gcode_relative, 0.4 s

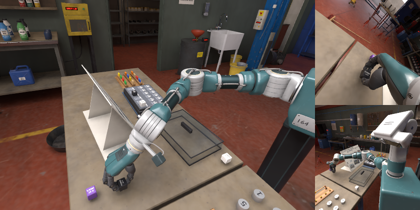R 705 -363 38, -1 0 -100, 94 -34 -1, 23, tips 14 25 124, 24 63 126, 6 64 125, -10 40 63, -21 40 56. Base. Camera 873 -64 545, -62 -58 -53, -71 71 5

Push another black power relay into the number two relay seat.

G91 G1 X-24.6 Y0.7 Z65.7 A0.0 B0.0 C0.0 S8.6
M100 (index) -0.6 -1.2 -0.6
M100 (ring) 0.1 -0.2 -3.5
M100 (little) -0.7 1.1 -2.8
